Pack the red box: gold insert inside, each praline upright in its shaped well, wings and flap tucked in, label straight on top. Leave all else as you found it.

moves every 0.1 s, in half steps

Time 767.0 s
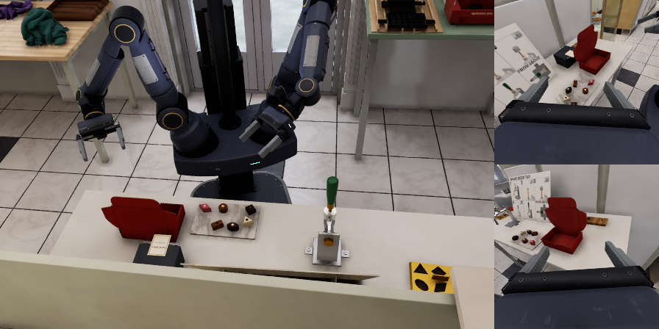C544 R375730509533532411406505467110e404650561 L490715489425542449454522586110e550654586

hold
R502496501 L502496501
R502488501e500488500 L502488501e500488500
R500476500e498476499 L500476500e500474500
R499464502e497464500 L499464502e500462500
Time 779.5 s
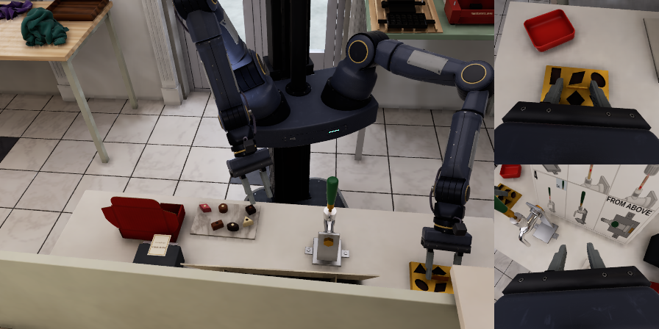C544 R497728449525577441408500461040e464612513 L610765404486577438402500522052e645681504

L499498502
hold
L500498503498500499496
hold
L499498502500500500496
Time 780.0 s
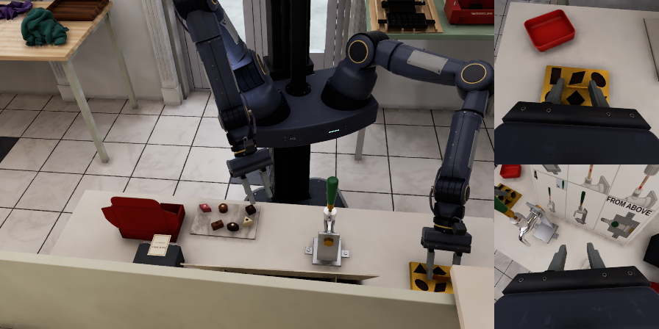C544 R497728449525577441408500461040e464612513 L610765405486577437402500522048e645681504

hold
L499498502500500500496
hold
L499498502500500500496
hold
L499498502500500500496
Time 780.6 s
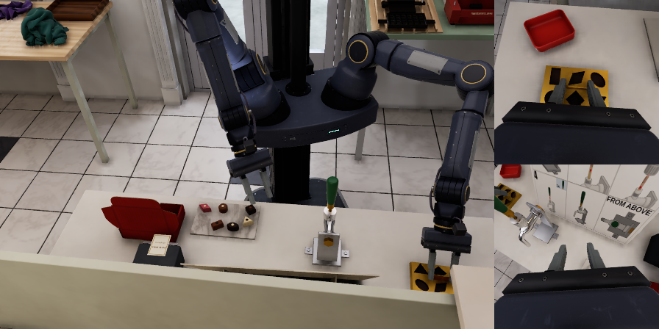C544 R497728449525577441408500461040e464612513 L610765404486577438402500522040e644681503

hold
hold
L500498503500500500505
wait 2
L499498502
hold
L499494502
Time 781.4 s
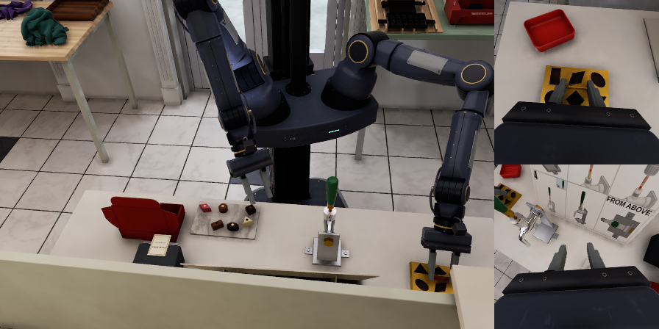C544 R497728449525577441408500461040e464612513 L610765404486577438402500522039e644681503

L499476502
L499454504
L500446510500498500500
L504446522500496500500
L505450551499492502500e517442532
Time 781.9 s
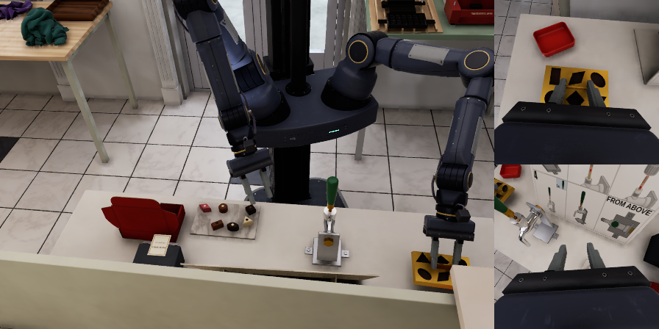C544 R497728449525577441408500461040e464612513 L610754407487577437402500520039e646673506

L510456579500488500500e525436548
L511460597500484500500e530440558
L511462601500482500500e532452565
L511462604500482500500e531458569
R499498502 L514460607500482500500e529460573
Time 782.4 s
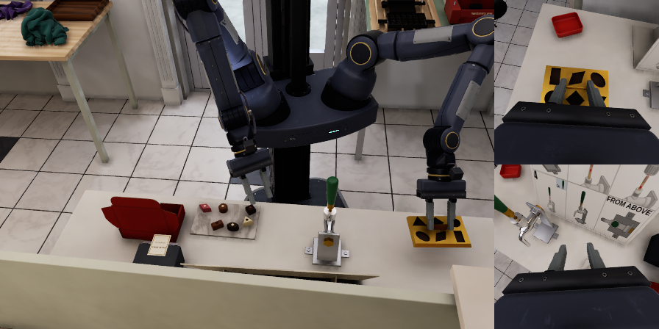C544 R497728449525577441408500461040e464613513 L613744433497576436400500505039e654658522

L513460605500482500500
L512462607500480500500
L512462607500480500500
L513462605502482501500
L513464598502484501500
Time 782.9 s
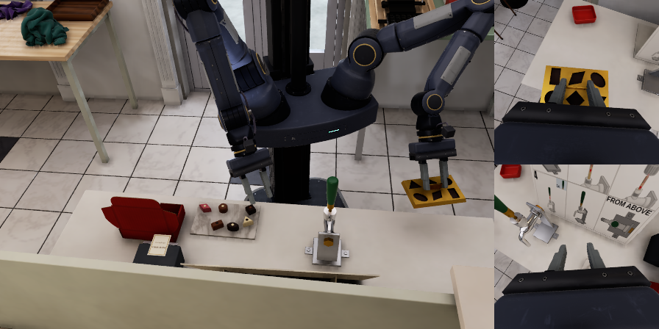C544 R497728449525577441408500461040e464612513 L616734459507577436401500489039e657646541

L512466593500484500500e487450572
L509474573500488500500e485462558
L506482546501492498500e488474538
L502490524e492484519
L500496510500498500500e496494505
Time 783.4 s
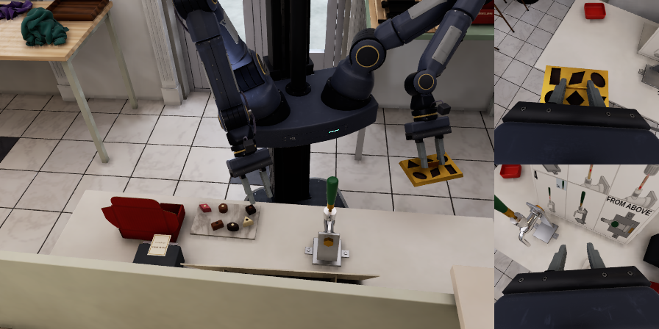C544 R497728449525577441408500461040e464613513 L618729473512577437402500481039e654636555

hold
hold
B499499500
B495494496
B487485490
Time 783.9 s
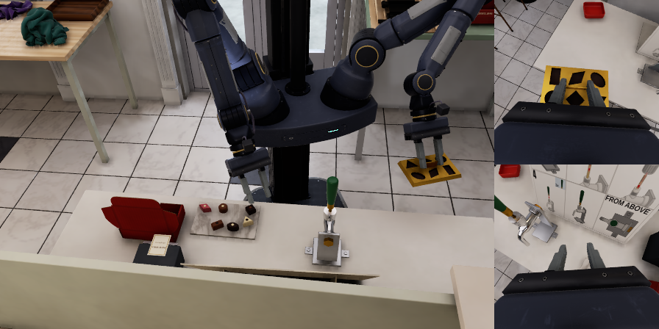C544 R494728450525577441408500461040e463612514 L616729473511577437402499482039e653636555

B478474483
B470465477
B463458472
B459453469
B458452468
